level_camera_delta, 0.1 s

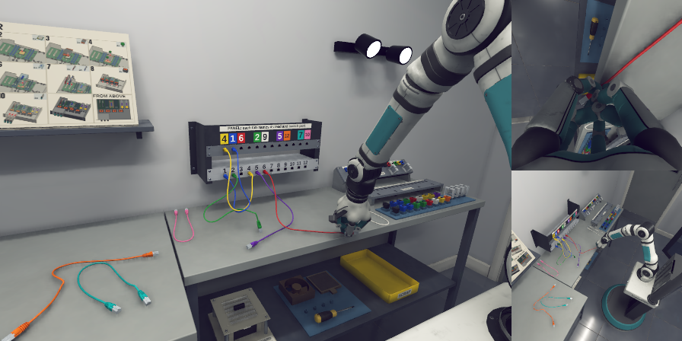R 305 427 784, 3 95 31, 30 -31 90, 4, tips 0 -1 139, -14 5 114, 9 10 148, -3 14 139, 21 7 89. Base. Camera 1308, 0 27 96, 100 -2 0

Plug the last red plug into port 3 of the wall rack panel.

R501508500500500500496t500510492i496502494m497489494r502488492l499499504 B500500500
